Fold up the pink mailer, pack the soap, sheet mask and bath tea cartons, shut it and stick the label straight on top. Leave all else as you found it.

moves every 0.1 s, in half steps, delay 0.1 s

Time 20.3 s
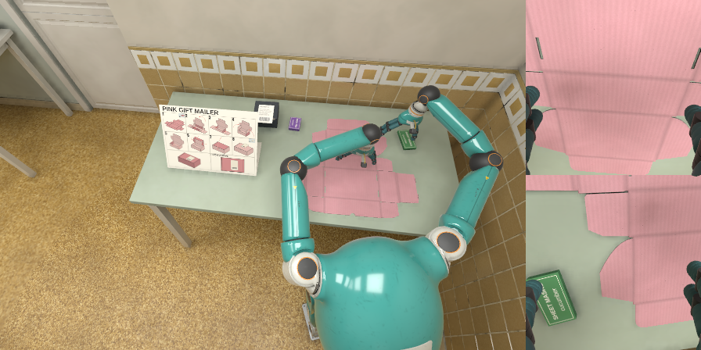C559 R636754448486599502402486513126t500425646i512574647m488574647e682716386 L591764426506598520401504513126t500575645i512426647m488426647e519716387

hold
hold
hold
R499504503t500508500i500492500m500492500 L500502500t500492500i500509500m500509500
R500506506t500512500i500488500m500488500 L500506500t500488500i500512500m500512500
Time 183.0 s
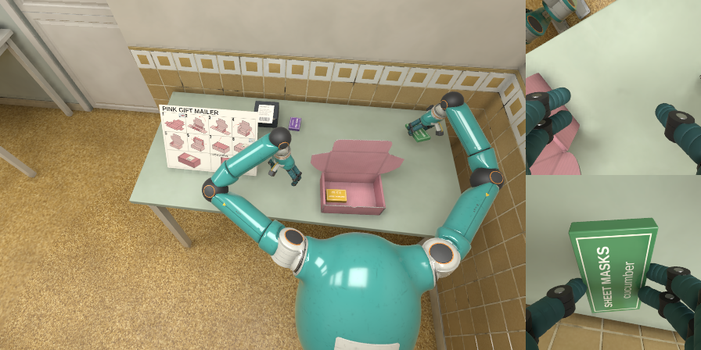C559 R663753455496597525402501479049t500467645i512536647m488530646e681722372 L513748401509600499422508562077t500548646i512454647m488454647e450730378

R482412407494462499500e530460452
R482422404494462501500
R480436402494462501500
R478456408496464501500
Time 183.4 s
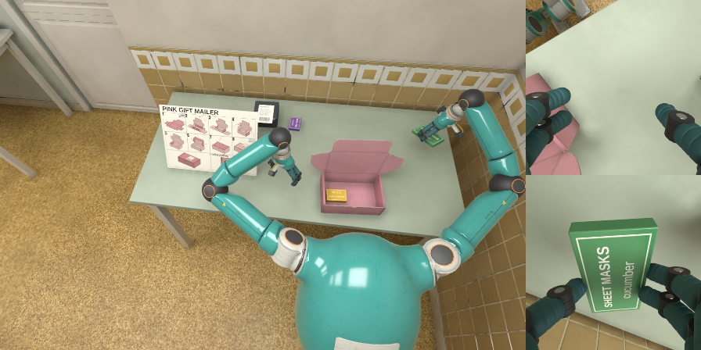C559 R659735434490597520412501452049t500467645i512536647m488530646e688714362 L513748401509600499422508562077t500548646i512454647m488454647e449730378

R475474412496466501500
R462490410496468501500
R448498406496468502500
R433500402496470502500e517490462
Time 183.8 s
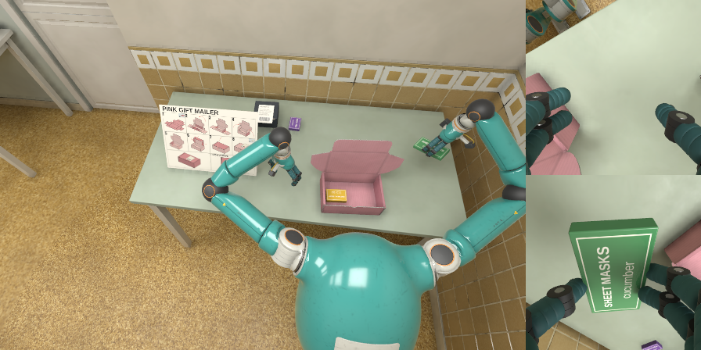C559 R652730413487598516427501432049t500467645i512536647m488530646e694713353 L513748401509600499422508562077t500548646i512454647m488454647e449730378

R421500405498470502500e509488475
R415500420499470504500e500496498
R412504441497470504500e486492520
R415512468497468504500
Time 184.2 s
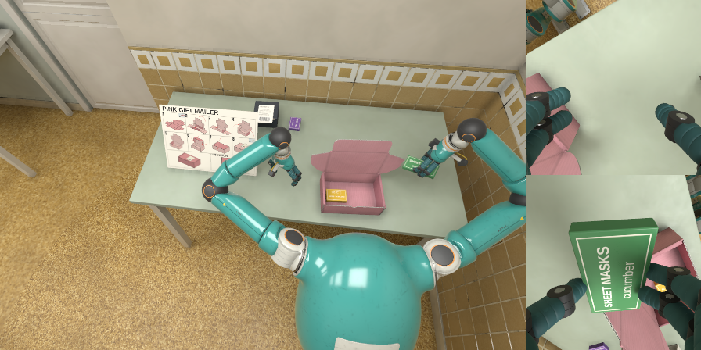C559 R635730394482598512444500417049t500467645i512536647m488530646e696711347 L513748401509600499422508562077t500548646i512454647m488454647e449730378

R416522492499468504500
R414548505501466504500
R410574507501466506500
R412590507501466506500e474534552
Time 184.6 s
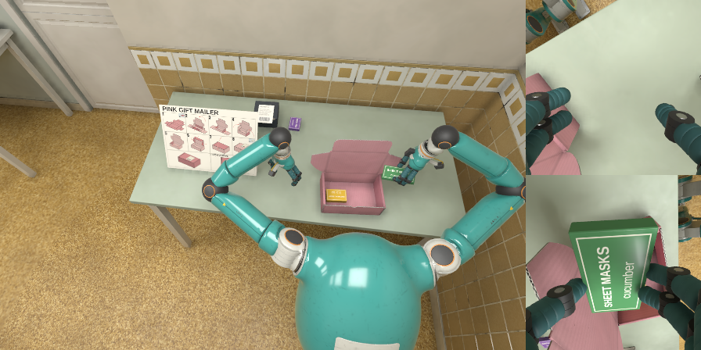C559 R615738392478597507467499406049t500467645i512536647m488530646e691712358 L513748401509600499422508562077t500548646i512454647m488454647e450730378

R418594506503468506500
R430584505503474506500
R444568505502480504500
R468536502501488504500
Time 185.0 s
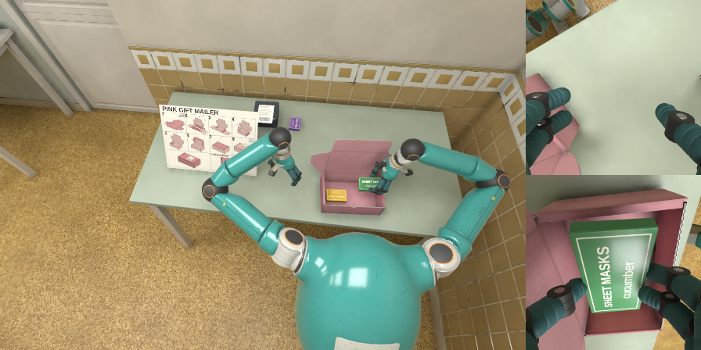C559 R599757393474596502488499401049t500467645i512536647m488530646e683720369 L513748401509600499422508562077t500548646i512454647m488454647e450730378

R490512499500496502500
hold
hold
R500528500
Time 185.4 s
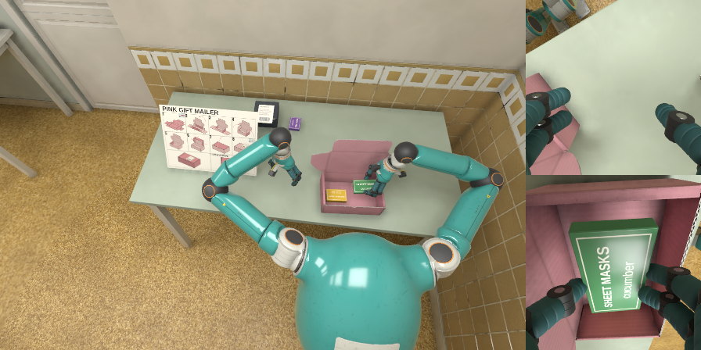C559 R596760393473596502492500400049t500467645i512536647m488530646e681723372 L513748401509600499422508562077t500548646i512454647m488454647e449730378

R502560500
R502578500e510534497
R500582500e510534497
R500570500
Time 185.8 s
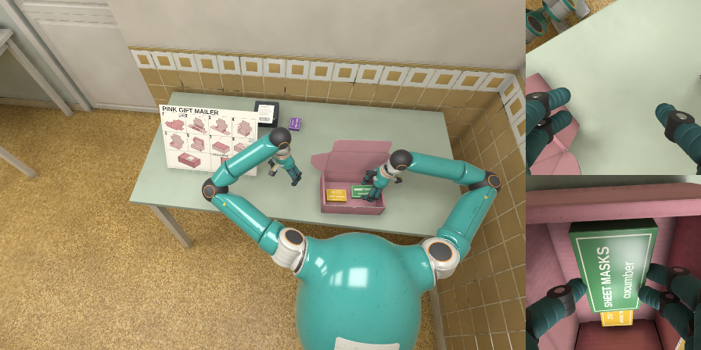C559 R596774394473596502492500400049t500467645i512536647m488530646e683728372 L513748401509600499422508562077t500548646i512454647m488454647e449730378

R500552498
R500534498
R500518500t500514497i500484497m500492499
R500510500t500505499i500495499m500497500
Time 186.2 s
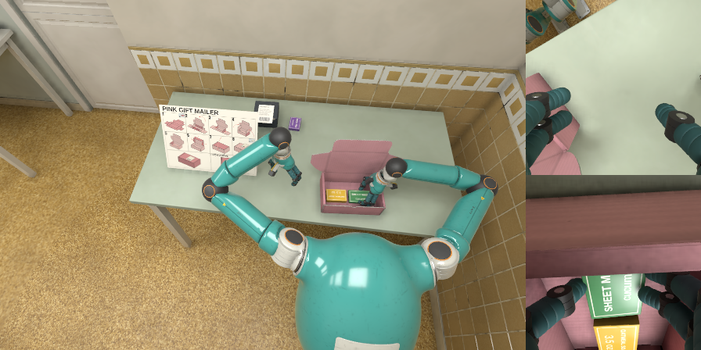C559 R596784393472596502492500400049t500467645i512535647m488530646e684734372 L513748401509600499422508562077t500548646i512454647m488454647e449730378

Rt500499500i500501500m500501501
Rt500498500i500503500m500503501
Rt500498500i500504500m500504501
Rt500497500i500504500m500506501
Rt500493500i500506500m500513501
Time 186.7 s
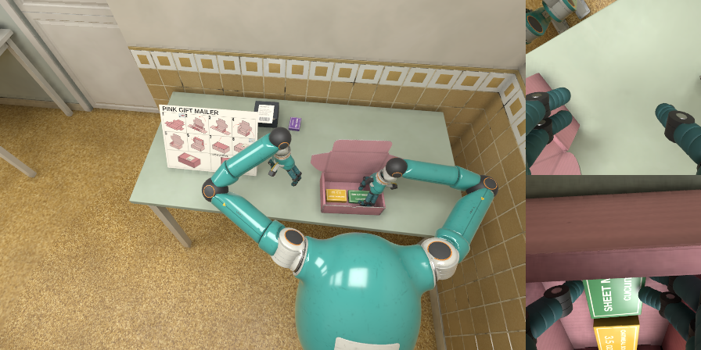C559 R596784393472596502492499400053t500464645i512538647m488531645e684735372 L513748401509600499422508562077t500548646i512454647m488454647e449730378

Ri500502500m500514501
Rt500496500m500514501
Rm500509501
Rm500500501
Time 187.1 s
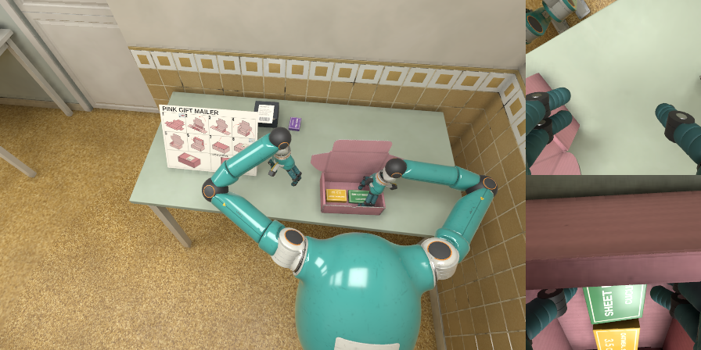C559 R596785393473596502492499400068t500458645i512543647m488544646e684735372 L513748401509600499422508562077t500548646i512454647m488454647e449730378

Ri500498500m500496500
hold
hold
Rm500498500
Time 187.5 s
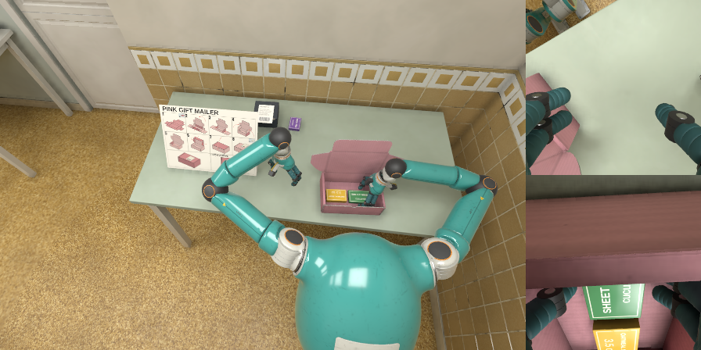C559 R596785393473596502492499400069t500458645i512543647m488544647e684735372 L513748401509600499422508562077t500548646i512454647m488454647e450730378

Ri500497500
Rm500499500
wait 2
Le495486491
Ri500497500 Le489468479
Le487462473
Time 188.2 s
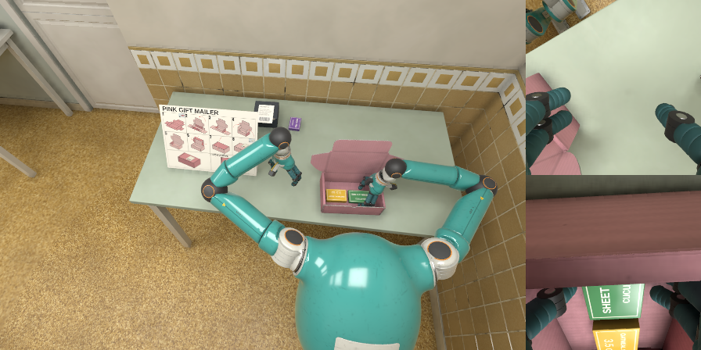C559 R596785393473596502492499400067t500458645i512543646m488542647e684735372 L513748401509600499422508562077t500548646i512454647m488454647e449729377

Ri500496500 Le491464477
Le491470479
Le493470479
Le496470480
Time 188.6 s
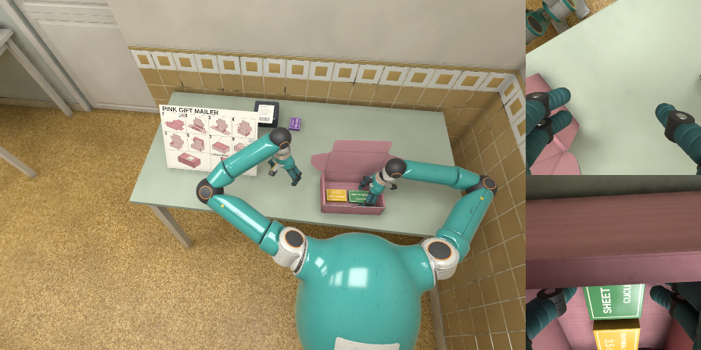C559 R596785393473596502492499400067t500458645i512541646m488542647e684735372 L513748401509600499422508562077t500548646i512454647m488454647e447721372

Ri500498501 Le496474482
Le498478486
Le498478486
Le498480486
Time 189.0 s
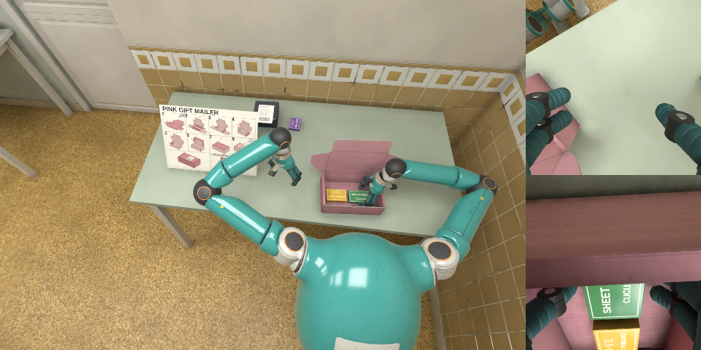C559 R596785393473596502492499400066t500458645i512540647m488542647e684735372 L513748401509600499422508562077t500548646i512454647m488454647e446715368

Ri500499500
Ri500499500
Ri500501500
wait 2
R500482500 L505506526504496499500
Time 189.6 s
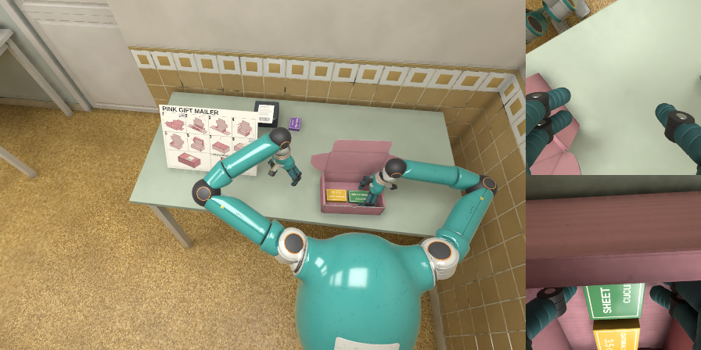C559 R596785393473596502492499400066t500458645i512540647m488542647e684735372 L513748401509600499422508562077t500548646i512454647m488454647e446713366

R500462502502498502500 L513512553508492499500
R498438502i500501500 L517516574510488497500
R500422500t500504500i500496500m500496500 L519520588512486497500
R500408500t500512500i500488500m500488500e492450499 L521524600514484496500e529506541
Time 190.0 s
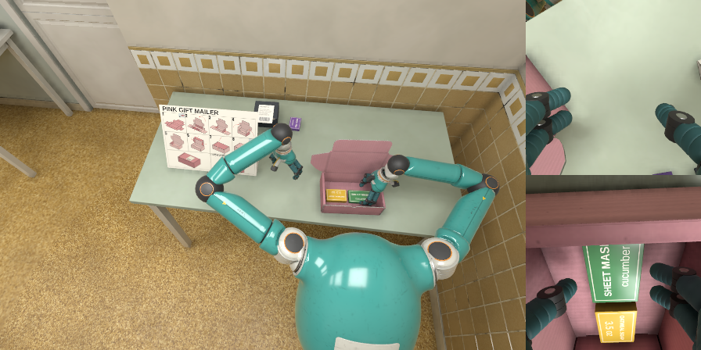C559 R596777393472596502493500400066t500458645i512541647m488542647e683732372 L516750411510599504419506558077t500548646i512454647m488454647e449714371

R508406497500502500500t500512500m500488500e497448492 L524524610516482496500
R538420479502502502500t500512500i500488500m500488500 L525524620518482496500
R570442461502502504500t500505500i500497500m500496500 L528528624520482496500
R591460468503504506500t500506499i500495499m500495499 L530528623520480496500
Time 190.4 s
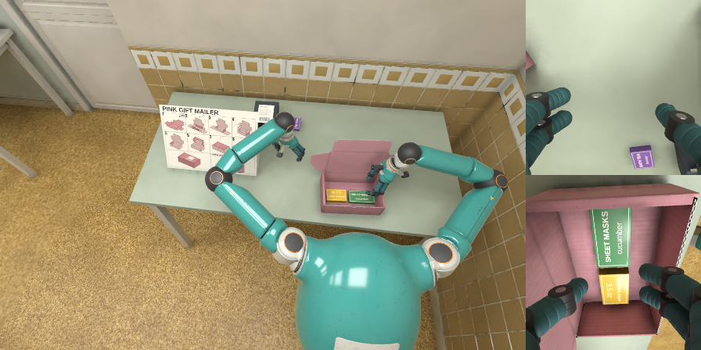C559 R599757392472596504492501400043t500470645i512530647m488530647e685722368 L520756435512598516412503547077t500548646i512454647m488454647e456716382

R603470487503504506500t500503500i500496500m500496500 L528528624520480496500
R610478496503504506500t500504500i500495500m500495500e560488384 L525528622520482496500e558514543
R611482498502504504500t500501500i500499500m500499500e547484381 L525526616518482498500
R600484497502504504500t500508498i500494498m500494498 L523522606516484498500
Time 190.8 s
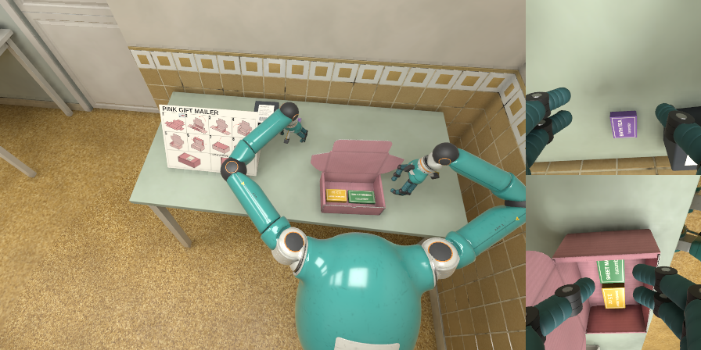C559 R621750387467594507488504401033t500475645i512525647m488525647e700719345 L526762463512595530406501534077t500548646i512454647m488454647e468721393

R581486500502502504500t500501500i500498500m500498500 L522520596516486496500
R544494500t500505499i500495499m500495499 L518518580514486496500
Rt500498501i500501501m500500501 L514514563510490499500
R500500500t500498501 L506508535508494499500
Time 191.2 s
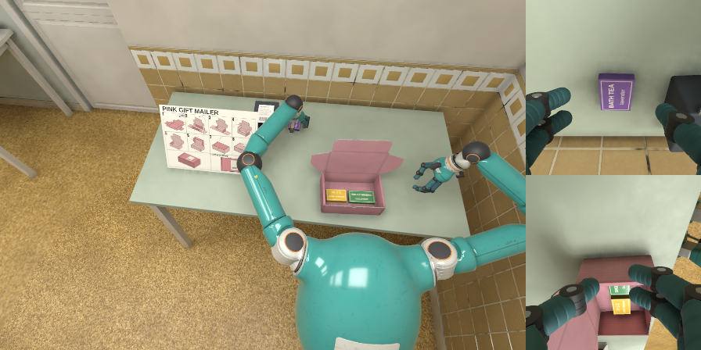C559 R639747387465593510487505401025t500479644i512521646m488521646e705716327 L531767484510591540403500524077t500548646i512454647m488454647e482725401

L502502512504498499500
hold
hold
hold
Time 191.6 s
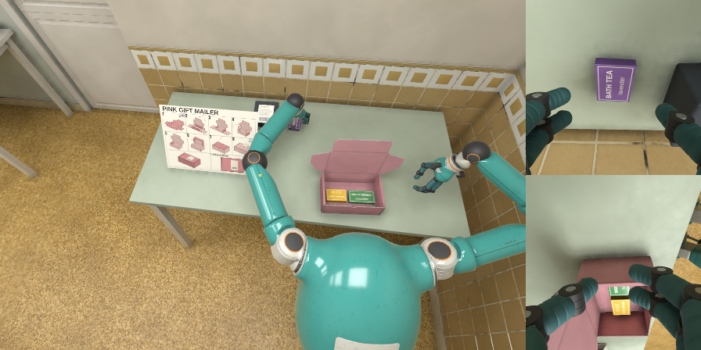C559 R639747387465593510487505401027t500477645i512522646m488522647e705716327 L532768489509590543402500521077t500548646i512454647m488454647e485726402

hold
hold
L502500500
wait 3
L505538524
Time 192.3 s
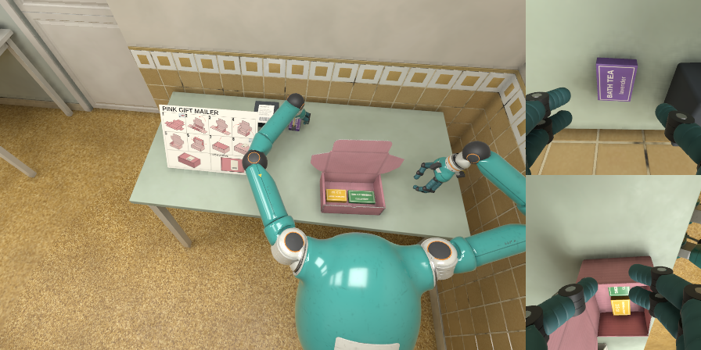C559 R639747387465593510487505401028t500477645i512522647m488522647e705716327 L532768489509590543402500521077t500548646i512454647m488454647e485726402

L510574545t500496500i500504500m500504500
L510580545t500497500i500502500m500503500
L506560533t500492500i500506500m500507500
L504538520502500500500t500495500i500506500m500506500
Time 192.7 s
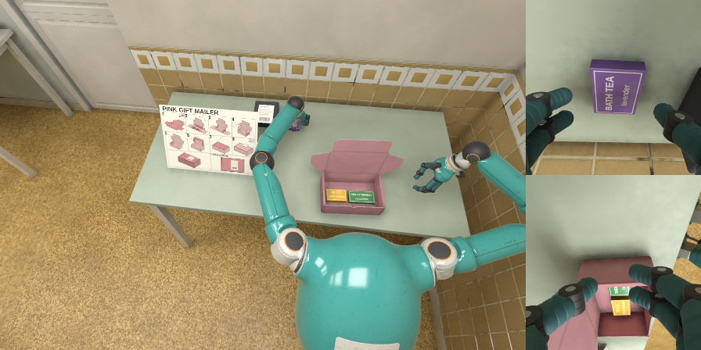C559 R639747387465593510487505401028t500477645i512522647m488522647e705716328 L533780496509590542402500521072t500545646i512456647m488456647e493732405

L503522510t500489500i500512500m500512500
L501510504t500489500i500512500m500512500
Lt500488500i500512500m500511500
L500500500t500494498i500505499m500504499
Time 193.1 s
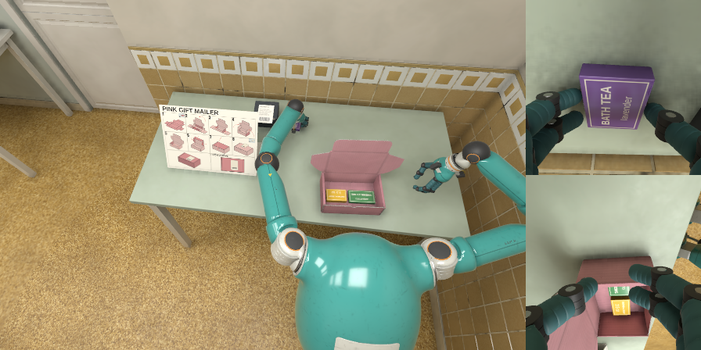C559 R639747387465593510487505401028t500477645i512522647m488522647e705716328 L534786499509590543402500521052t500535646i512465647m488466647e496736406

Lt500487496i500510498m500508498
Lt500480494i500515496m500513497
hold
Lt500480495i500519496m500513498
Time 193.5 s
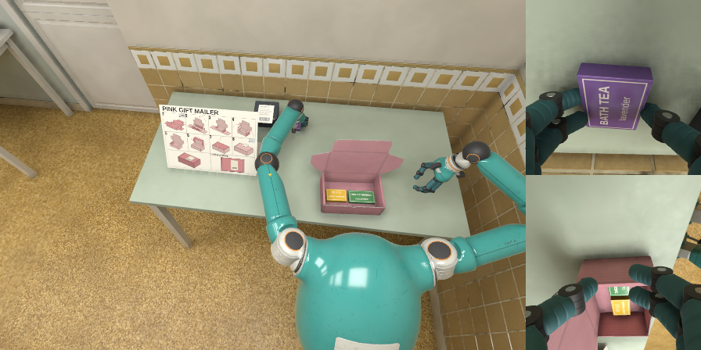C559 R639747387465593510487505401028t500477645i512522647m488522647e705716327 L534785499509590543402500521048t500533645i512466647m488470646e496736406

Lt500480495
hold
hold
L499492496
L499482492
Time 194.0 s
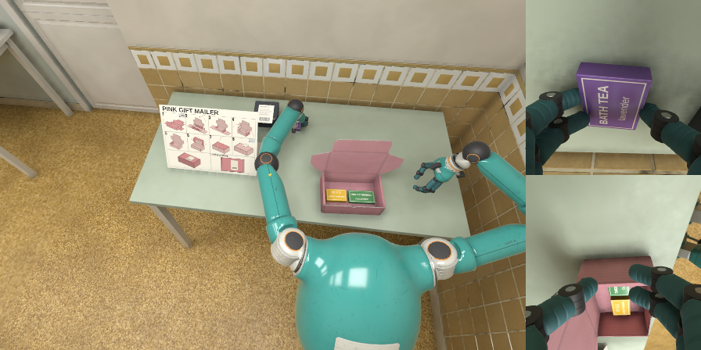C559 R639747387465593510487505401028t500477645i512522647m488522647e705716327 L534785498509590543402500521047t500532645i512466647m488471646e496736406

L499474492
L499474492e489482495
L499484494e496484501
hold
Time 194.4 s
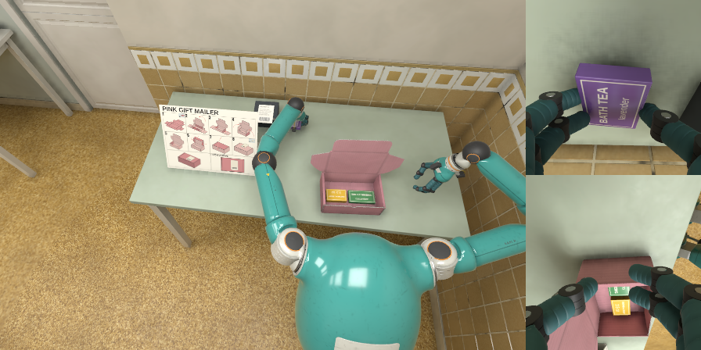C559 R639747387465593510487505401028t500477645i512522647m488522647e705716327 L534780497509590543402500521047t500532645i512466647m488471646e494733405

hold
hold
L493490473498506500500
L485478443498514500500
L478470422498518500500
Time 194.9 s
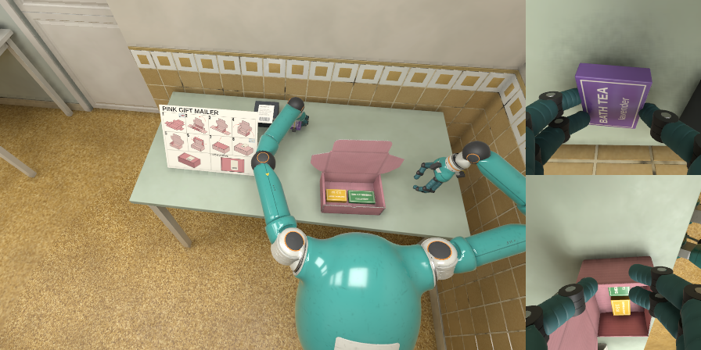C559 R639747387465593510487505401028t500477645i512522647m488522647e705716327 L533780494510590542403500523046t500532645i512466647m488471646e491732405

L474466407496520502500
Re500500500 L472460391494522503500e407470449
L469456379494526501500e408468439
L466454371494528501500i500520495e410466429
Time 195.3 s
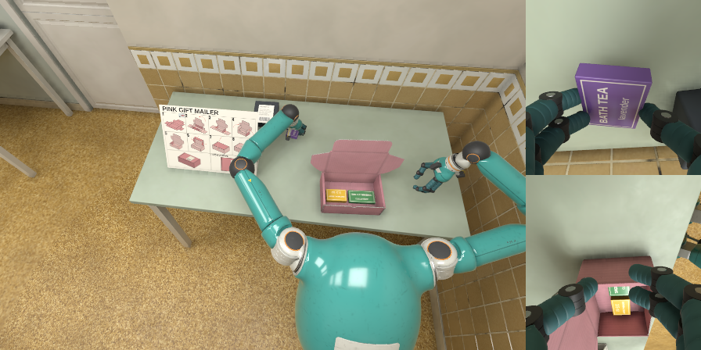C559 R639747387465593510487505401028t500477645i512522647m488522647e705716327 L528772474514591539407499537047t500532645i512466647m488471647e471727396

R500500500 L465452365494530503500
L464448361492532503500
L465450363492532503500
L465452367492532501500
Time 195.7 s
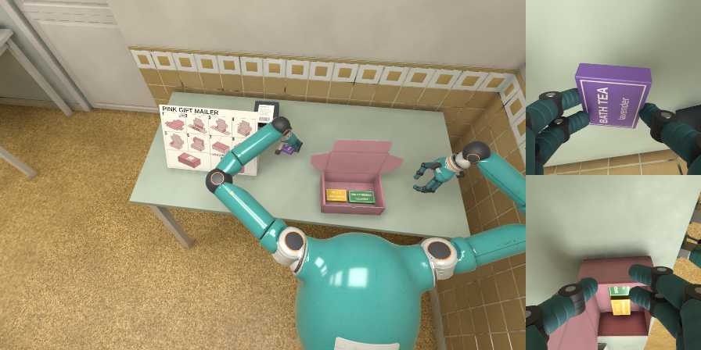C559 R639747387465593510487505401028t500477645i512522647m488522647e705716327 L521761445521592532418499557047t500532645i512466647m488471647e452720379

L468454373494532501500
L471458383494534501500
L473462395494534501500
L477468410496532501500
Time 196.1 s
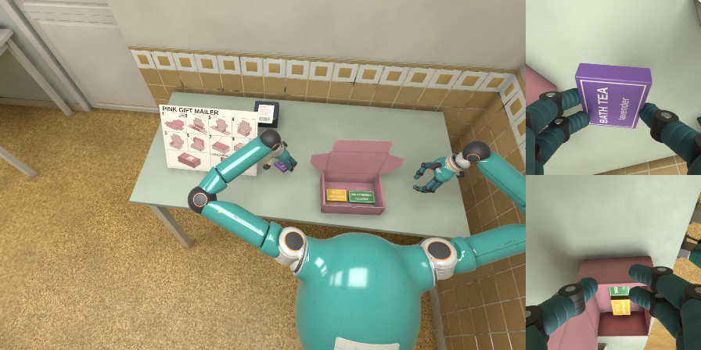C559 R639747387465593510487505401028t500477645i512522647m488522647e705716327 L514752417526594524434500575047t500532645i512466647m488471647e441715359

L483474428498530500500
L488482451498530498500
L496490472498528498500
L521500487500528498500
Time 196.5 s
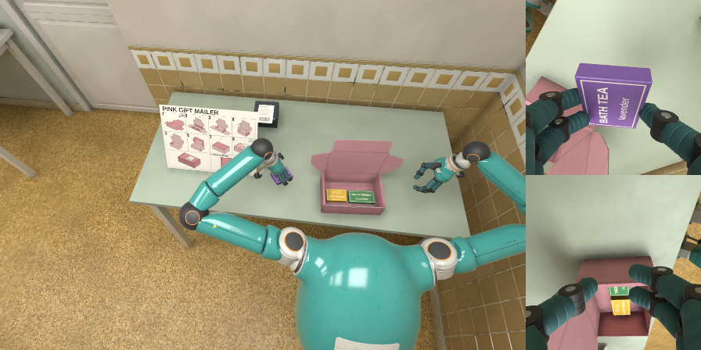C559 R639747387465593510487505401028t500477645i512522647m488522647e705716327 L510746401531594516452500588047t500532645i512466647m488471647e437713346

L548510494501528496500
L580520496499528494500
L608528494499530494500e534504591
L628534494501532494500
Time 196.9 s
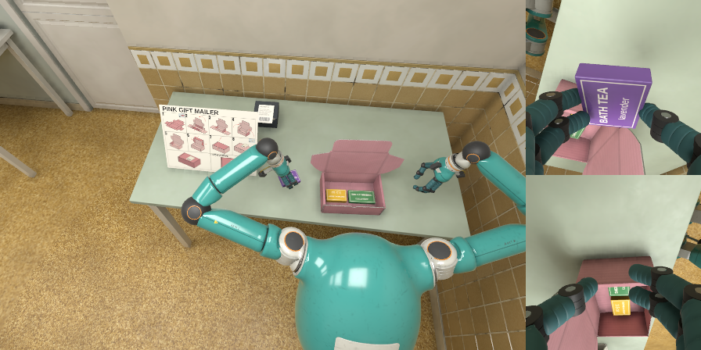C559 R639747387465593510487505401028t500477645i512522647m488522647e705716328 L520748399536593509472501596047t500532645i512466647m488471647e440714354

L638534493503530494500
L636536491503528494500
L628532492501526494500e591512601
L610528494501520494500
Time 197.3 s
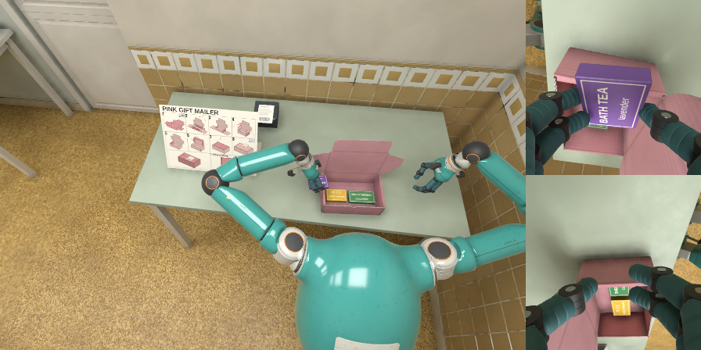C559 R639747387465593510487505401028t500477645i512522647m488522647e705716328 L550755397541591501496501600047t500532645i512466647m488471647e455717380

L586520495501516494500
L546512498
L512504500502502498500
hold
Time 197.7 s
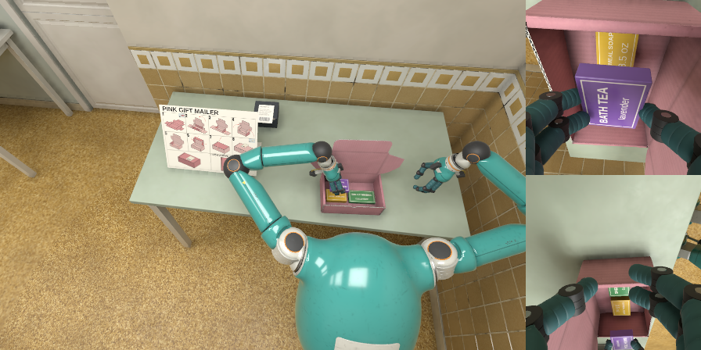C559 R639747387465593509487505401028t500477645i512522647m488522647e705716327 L569760396543590496508501600047t500532645i512466647m488471647e470719393

hold
hold
hold
L500532500
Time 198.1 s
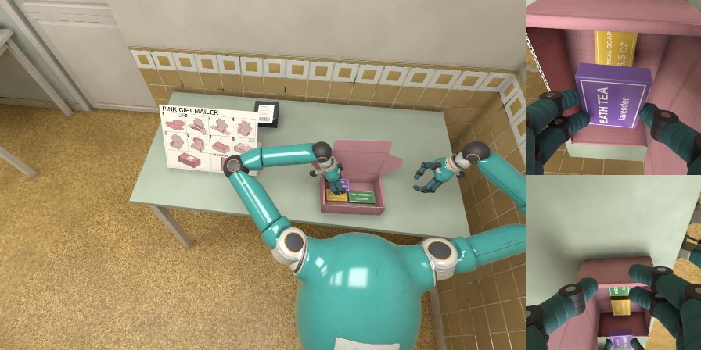C559 R639747387465593510487505401028t500477645i512522647m488522647e705716327 L569760396544590496508500600047t500532645i512466647m488471647e469719393

L498566500
L498578502e496528502
L498572500
L500552500
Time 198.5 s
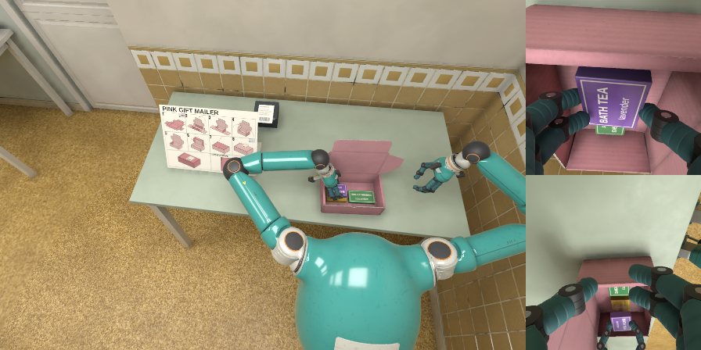C559 R639747387465593510487505401028t500477645i512522647m488522647e705716327 L568774396544590496509500600047t500532645i512466647m488471647e468724393

L500530500
L500514500
Lt500486497i500516496m500510498
Lt500495499i500505499m500503499
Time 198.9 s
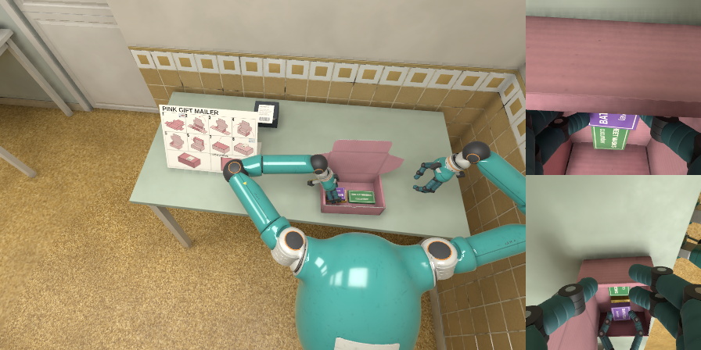C559 R639747387465593510487505401028t500477645i512522647m488522647e705716327 L568779396544590496509500600047t500532645i512466647m488471646e468728394

Lt500501500i500499500m500499500
Lt500502500i500498500m500497500
Lt500503500i500497500m500496501
Lt500504500i500496500m500494501
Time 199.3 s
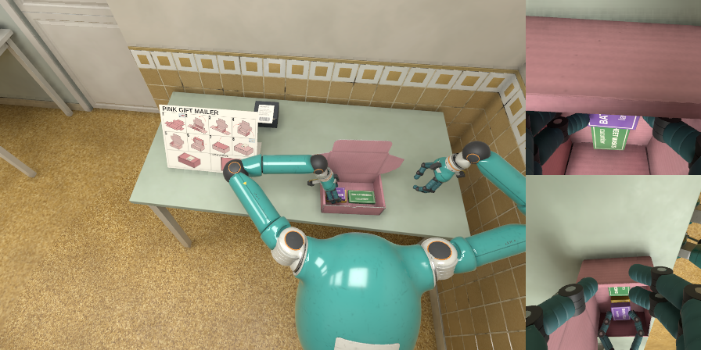C559 R639747387465593510487505401028t500477645i512522647m488522647e705716327 L568779396544590496508500600050t500534645i512464647m488471646e468728394

Lt500505500i500495500m500490501
Li500499499m500489500
Lt500502500m500494500
Lm500499500
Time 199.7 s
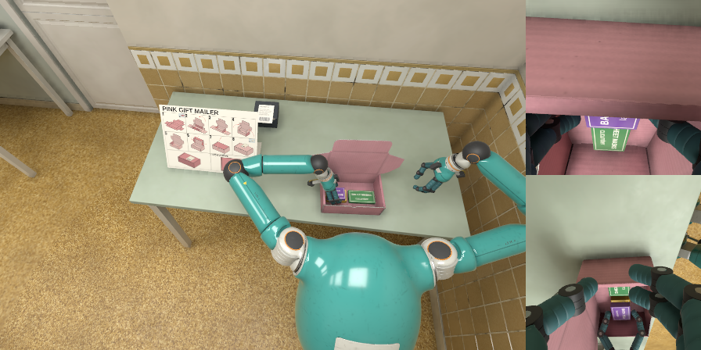C559 R639747387465593510487505401028t500477645i512522647m488522647e705716327 L568780396544590496508500600061t500539645i512461647m488461647e468728394

hold
Lm500502500
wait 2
L500480500
L500456500
L500430500
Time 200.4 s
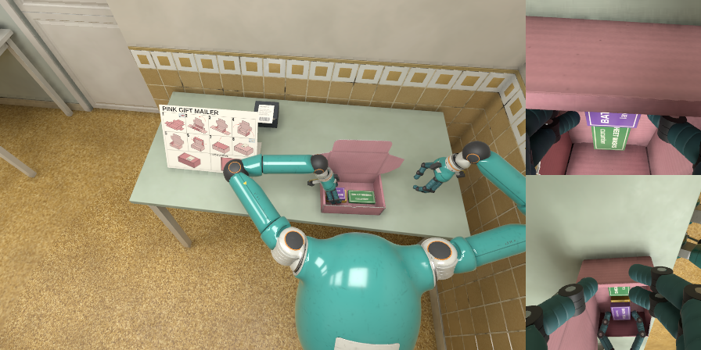C559 R639747387465593510487505401028t500477645i512522647m488522647e705716327 L568778396544590496508500600061t500539645i512462646m488461647e468727394

L498412500t500496500i500504500m500504500
L486422498t500488500i500512500m500512500e494464487
L467446494t500488500m500512500e477472475
L431468493502500500500t500488500i500512500m500512500e441480447
